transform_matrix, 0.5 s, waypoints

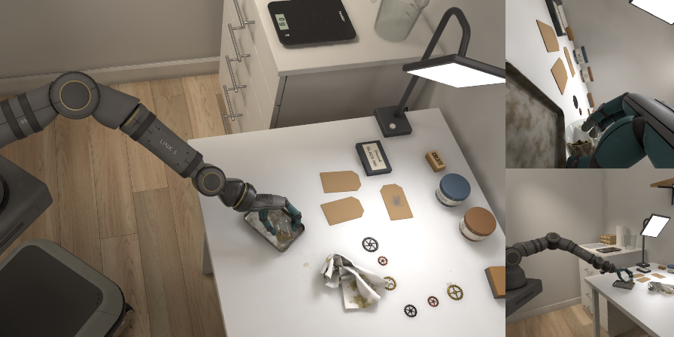R 407 -566 51, -12 -57 -81, 65 -66 37, 33, tips 12 16 104, 17 60 105, 3 63 105. Camera -162 -711 1147, 51 22 -83, 53 -84 10
matrix: 0.748 0.652 -0.124 0.407 0.482 -0.662 -0.574 -0.566 -0.456 0.370 -0.809 0.051; gripper: 0.033; thumb: 0.012 0.016 0.104; index: 0.017 0.060 0.105; middle: 0.003 0.063 0.105

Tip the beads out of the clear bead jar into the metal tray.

matrix: 0.533 0.810 -0.245 0.413 0.511 -0.539 -0.670 -0.564 -0.675 0.232 -0.701 0.051; gripper: 0.018; thumb: 0.013 0.033 0.100; index: 0.017 0.050 0.102; middle: 0.004 0.056 0.103
